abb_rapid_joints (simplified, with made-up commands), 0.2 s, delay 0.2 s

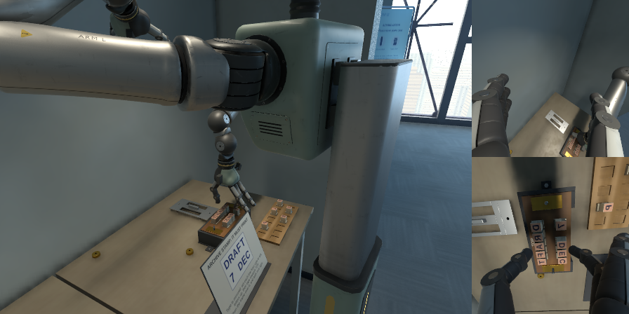R joints 80 14 -115 115 -68 -21 -2, 337 -29 903, 1 2 -100, -98 -20 -2, 59, tips 0 -39 145, 23 100 132, 0 38 147, -23 97 134. L joints 100 68 -49 136 -66 4 -141, 491 137 1458, 67 -60 -43, -67 -74 -1, 126, tips 0 76 145, 23 -74 147, 0 -74 147, -23 -74 147. Torso joints 873. Base. Camera -237 598 1423, 59 -71 -37, -77 -63 -3
T_ROB_R: MoveAbsJ [79.8,13.8,-114.6,115.1,-67.9,-21.5,-2.1], v10, fine, tool0;
T_ROB_R: g_MoveTo 58.7;
T_ROB_R: Set_thumb [0.0,-38.7,145.2];
T_ROB_R: Set_index [23.0,99.7,131.8];
T_ROB_R: Set_middle [0.0,37.7,146.9];
T_ROB_R: Set_ring [-23.0,97.0,134.1];
T_ROB_L: MoveAbsJ [100.3,68.5,-49.5,136.5,-65.6,3.9,-141.3], v10, fine, tool0;
T_ROB_L: g_MoveTo 126.1;
T_ROB_L: Set_thumb [0.0,75.8,144.9];
T_ROB_L: Set_index [23.0,-74.1,146.5];
T_ROB_L: Set_middle [0.0,-74.1,146.5];
T_ROB_L: Set_ring [-23.0,-74.1,146.5];
Set_torso [872.6];
Set_base [0.0,0.0,0.0];

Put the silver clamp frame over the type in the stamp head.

T_ROB_R: MoveAbsJ [83.1,13.7,-114.1,97.8,-64.8,-10.2,-18.4], v400, fine, tool0;
T_ROB_R: g_MoveTo 65.7;
T_ROB_R: Set_thumb [0.0,-43.0,145.1];
T_ROB_R: Set_index [23.0,102.9,128.6];
T_ROB_R: Set_middle [0.0,41.0,146.9];
T_ROB_R: Set_ring [-23.0,102.4,129.1];
T_ROB_L: MoveAbsJ [100.4,68.5,-49.4,136.4,-65.7,4.1,-141.3], v10, fine, tool0;
Set_torso [871.7];
